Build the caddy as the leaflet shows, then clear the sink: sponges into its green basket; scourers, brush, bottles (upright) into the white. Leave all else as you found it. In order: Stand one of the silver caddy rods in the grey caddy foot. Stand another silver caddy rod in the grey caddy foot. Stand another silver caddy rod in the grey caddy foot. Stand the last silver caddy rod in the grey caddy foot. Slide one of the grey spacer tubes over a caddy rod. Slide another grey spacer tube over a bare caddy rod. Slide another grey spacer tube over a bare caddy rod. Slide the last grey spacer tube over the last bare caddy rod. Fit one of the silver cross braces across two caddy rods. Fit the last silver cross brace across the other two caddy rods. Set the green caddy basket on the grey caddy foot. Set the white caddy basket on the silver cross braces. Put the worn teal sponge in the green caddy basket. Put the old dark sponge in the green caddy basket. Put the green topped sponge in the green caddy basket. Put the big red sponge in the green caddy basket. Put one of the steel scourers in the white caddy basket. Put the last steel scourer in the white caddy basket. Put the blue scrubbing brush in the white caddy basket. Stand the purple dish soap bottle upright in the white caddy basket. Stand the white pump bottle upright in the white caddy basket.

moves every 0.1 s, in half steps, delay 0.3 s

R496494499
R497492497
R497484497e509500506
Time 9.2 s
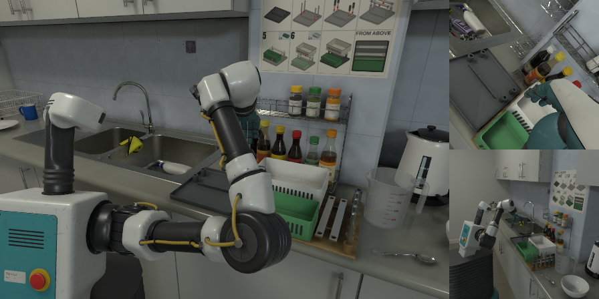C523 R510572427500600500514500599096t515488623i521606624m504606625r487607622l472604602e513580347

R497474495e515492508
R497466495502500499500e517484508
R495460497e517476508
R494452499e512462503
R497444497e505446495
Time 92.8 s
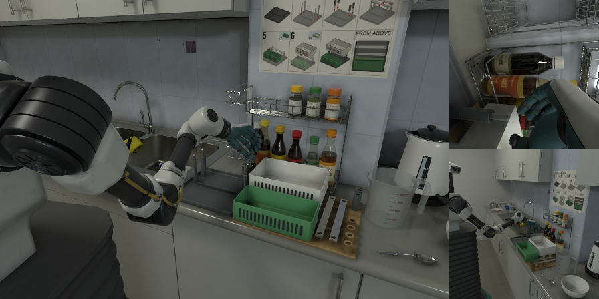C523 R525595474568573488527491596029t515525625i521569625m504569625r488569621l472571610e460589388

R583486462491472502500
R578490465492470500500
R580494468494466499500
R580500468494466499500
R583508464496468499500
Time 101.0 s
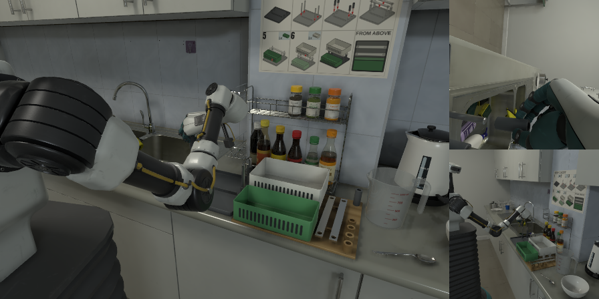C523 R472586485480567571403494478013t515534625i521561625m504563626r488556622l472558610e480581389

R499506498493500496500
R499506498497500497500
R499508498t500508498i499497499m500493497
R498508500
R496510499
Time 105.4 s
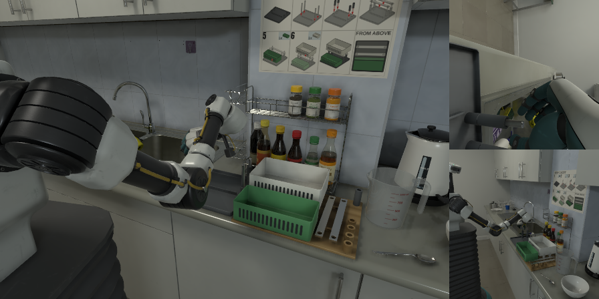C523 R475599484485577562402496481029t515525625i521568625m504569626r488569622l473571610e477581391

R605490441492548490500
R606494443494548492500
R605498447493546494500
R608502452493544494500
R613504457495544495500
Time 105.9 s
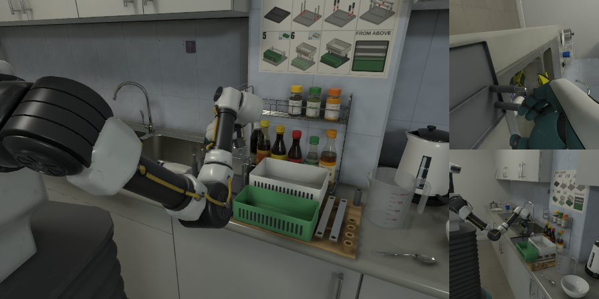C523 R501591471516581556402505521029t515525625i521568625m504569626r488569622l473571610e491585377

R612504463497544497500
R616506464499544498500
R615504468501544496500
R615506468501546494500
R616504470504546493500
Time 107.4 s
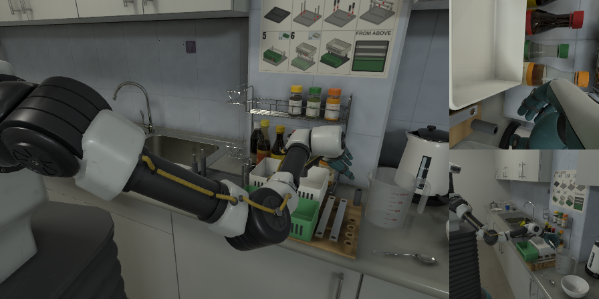C523 R595601443572568508489501599029t515525625i521568625m504569626r488569622l473571610e513576356

hold
hold
hold
hold
R501510502
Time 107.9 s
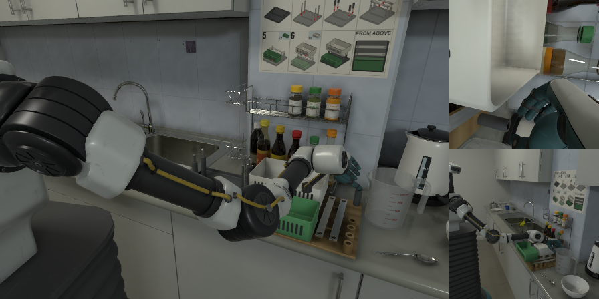C523 R601609444576564507493498600029t515525625i521568625m504569626r488569622l473571610e510577361

R507522504
R510526502
R512522501
R508522500
R506518499
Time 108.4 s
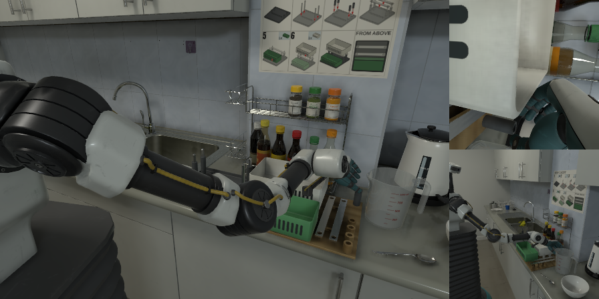C523 R602613445576564507493498600029t515525625i521568625m504569626r488569622l473571610e509577364

R502508499
hold
hold
hold
hold
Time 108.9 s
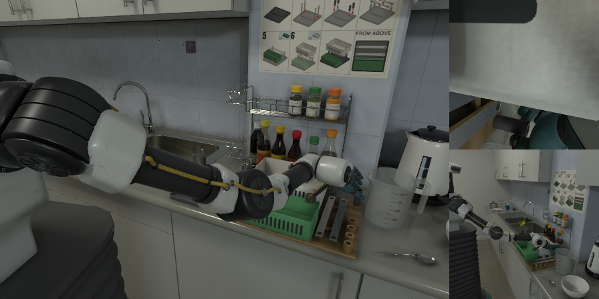C523 R605618446576564507493498600029t515525625i521568625m504569626r488569622l473571610e509573370

R495494497
hold
R495494497
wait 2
Rt500506500i500496500m500495500r500495500l500496499
hold
Rt500506500i500496500m500494500r500495500l500495500
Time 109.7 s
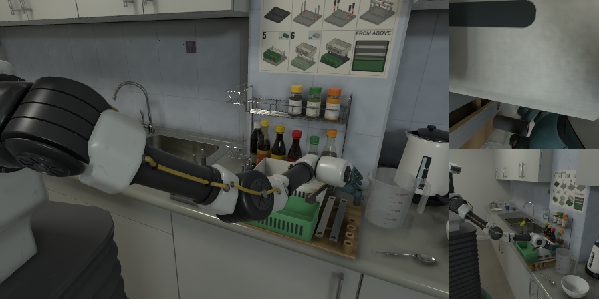C523 R605618445576564507493498600029t515525625i521568625m504569626r488569622l473571610e509574370

Rt500505500i500495500m500494500r500495500l500496500
Rt500505500m500494500r500495500l500496500
Rt500501499i500495500m500499499r500495500l500495500
Rt500505498i500499499m500499499r500495500l500494500
Rt501510497i500498499m500498499
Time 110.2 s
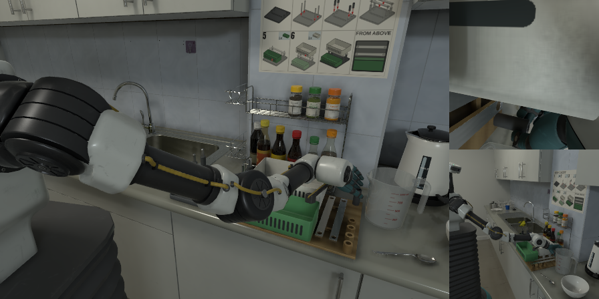C523 R605618445576564507493498600017t515531625i521563625m504562626r488562622l473565609e509574370

Rt501514496i500496498m500496499
Ri500494498
R491484496m500495498
R482466496t500510497
R477450492
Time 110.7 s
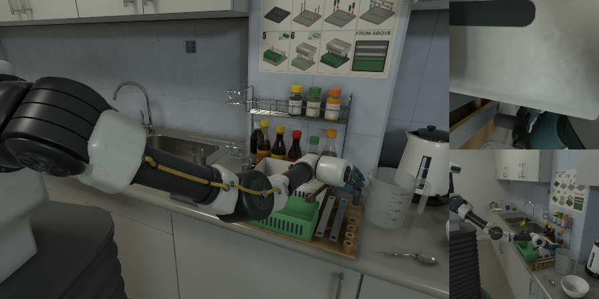C523 R605618445576564507493498600014t515533624i521563625m504562626r488557622l473558609e509574370

R474442490502500500500
R472436481501502502500
R472426473499504504500
R458422478497502503500
R436422491495498503500
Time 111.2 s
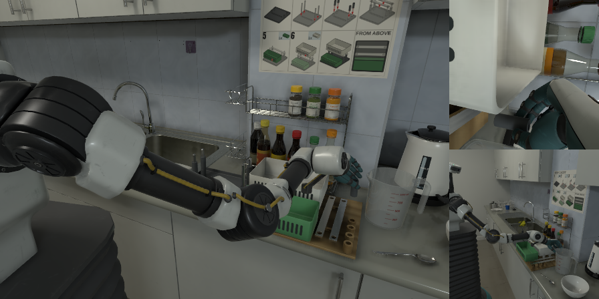C523 R600608444576564507493497600014t515533624i521563625m504561626r488557622l473558609e510577362

R415432512493492502500
R399444533492488500500
R388456547490488498500
R386464553491488494500
R386466555495486495500
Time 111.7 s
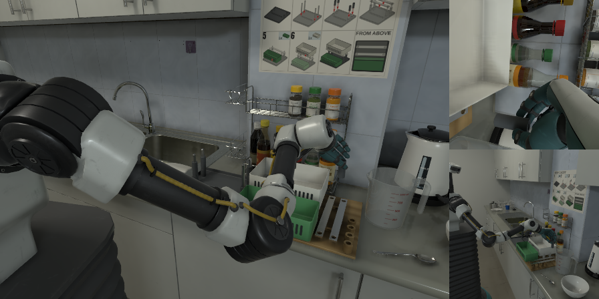C523 R584590442575566506491501600014t515533624i521563625m504561626r488556622l473558609e514578350

R387468549497488495500
R386468545499490496500
R383470540503490497500
R380474535505492497500
R380480527506494499500
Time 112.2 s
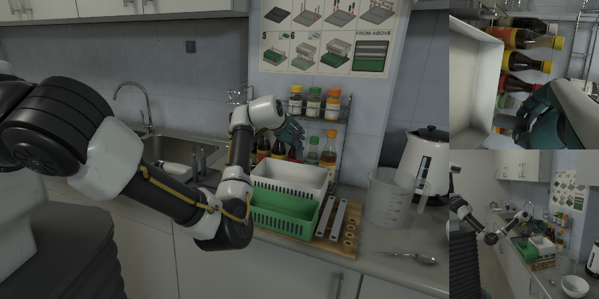C523 R555581456577563511480507598014t515533624i521563625m504561626r488556622l473558609e499586364

R383494515507496504500
R388514504508500508500
R412532497508502508500
R452540495
R482534496501500502500
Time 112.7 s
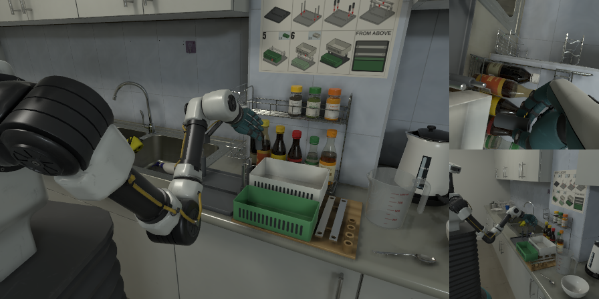C523 R523577464576562519474502597014t515533624i521563625m504561626r488556622l473558609e473594377

R497516497
hold
hold
hold
hold
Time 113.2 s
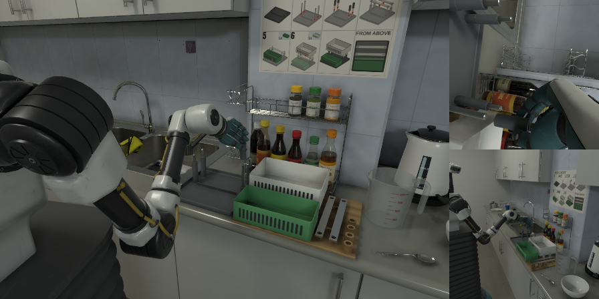C523 R514585463574564521475498597014t515533624i521563625m504561626r488556622l473558609e460599374

hold
R500496500
hold
R498498500
hold
hold
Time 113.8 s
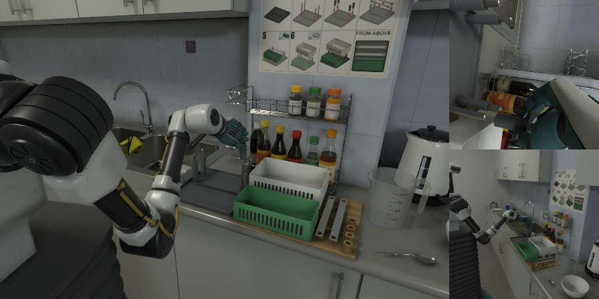C523 R514585463574564521475498597014t515533624i521563625m504561626r488556622l473558609e460599374

hold
R499500498499500504500
R500504498498500508500
R502504499498500510500
R502506499500500508500
R500506498501500506500
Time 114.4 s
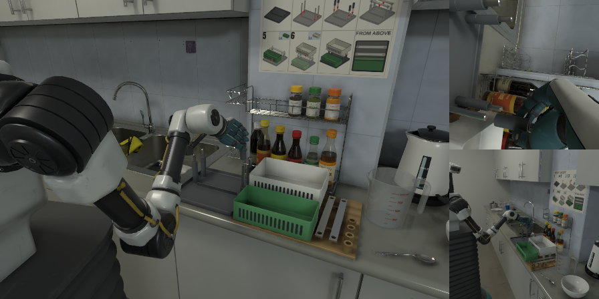C523 R514586463573565520475498597014t515533624i521563625m504561626r488556622l473558609e460599374

R499508498t501510498i499493498
R496508499
R496508499
R498508500
R499508498
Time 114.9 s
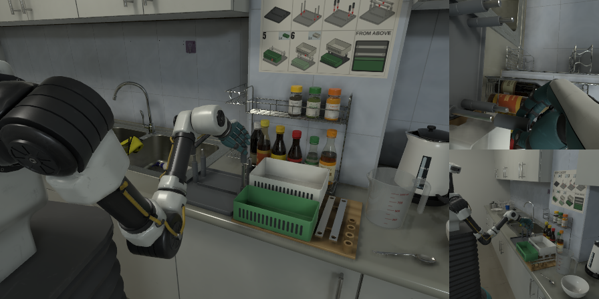C523 R515589463569570520475497597014t515533624i521563625m504561626r488556622l473558609e463599373

R499508498
R496506499
R496502499
hold
hold
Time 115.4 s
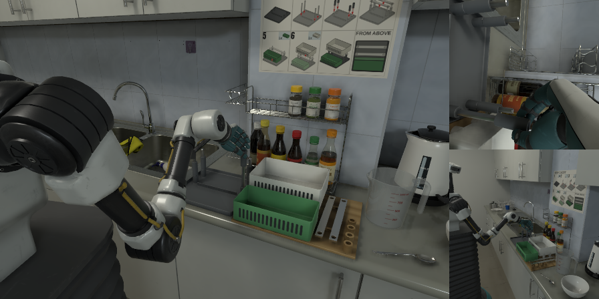C523 R515592463569570520475497597014t515533625i520563625m504561626r488556622l473558609e463600371

R499514498
R499534498
R499548498
R498548500498500500500
R499552498
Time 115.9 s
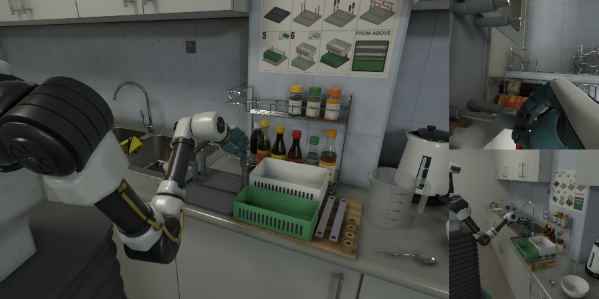C523 R515594463569570520475497597014t515533625i520563625m504561626r488556622l473558609e463600370

R498546500
R499536498
R496522499
R496510499
hold
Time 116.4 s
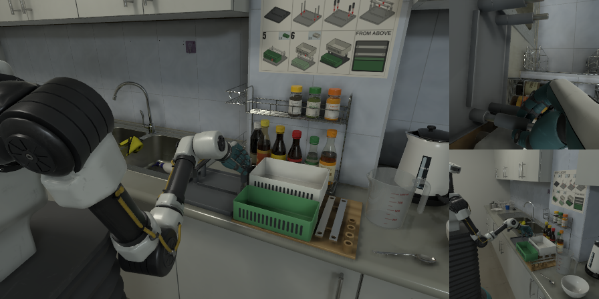C523 R515608463569570519475498597014t515533625i520563625m504561626r488556622l473558609e461603365

R499496498
R499496498
hold
hold
Rt500505498i500496499m500498499
Rt501500500i500499500m500499500
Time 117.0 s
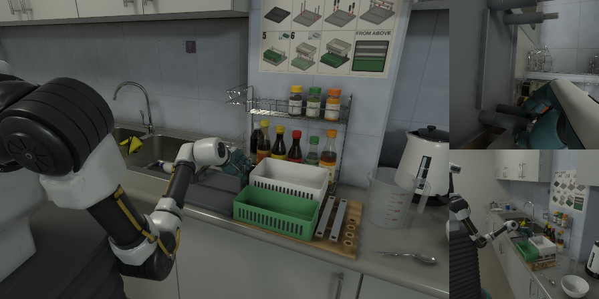C523 R515612463569570519475498597014t515533625i520563625m504561626r488556622l473558609e461603364

Rt500498500i500502500m500502500r500502500l500502500
Rt500496500i500505500m500505500r500505500l500505500
Rt500492500i500509500m500509500r500512500l500508500
Ri500507500m500507500r500510500l500509500
Rt500496500i500501500m500503500r500508500l500508500
Rr500503500
